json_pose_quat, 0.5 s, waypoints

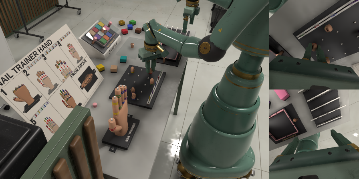R 366 -189 107, 0 0 -100, 0 -100 0, 110. L 405 212 41, 0 -1 -100, 57 82 -1, 17. Base. Camera 46 1017 693, 36 -65 -67, -87 -49 1
{"right": {"position": [0.366, -0.189, 0.107], "rotation": [0.000, 1.000, 0.000, 0.000], "gripper": 0.110}, "left": {"position": [0.405, 0.212, 0.041], "rotation": [0.001, -0.297, -0.955, 0.004], "gripper": 0.017}, "base": [0.000, 0.000, 0.000]}

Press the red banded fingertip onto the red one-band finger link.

{"left": {"position": [0.399, 0.249, 0.109], "rotation": [0.004, -0.328, -0.945, 0.004], "gripper": 0.000}}
